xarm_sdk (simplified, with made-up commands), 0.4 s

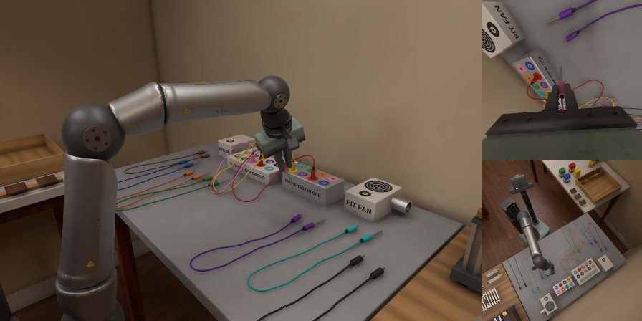R 535 -158 134, 43 7 -90, -75 59 -31, 12. Base. Camera -184 -533 469, 76 54 -37, 57 -82 -3
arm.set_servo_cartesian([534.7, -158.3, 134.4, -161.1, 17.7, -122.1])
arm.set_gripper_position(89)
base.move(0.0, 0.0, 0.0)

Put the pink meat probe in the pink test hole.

arm.set_servo_cartesian([547.9, -189.5, 201.8, -177.2, 43.2, -162.1])
arm.set_gripper_position(1)
base.move(0.0, 0.1, 0.0)
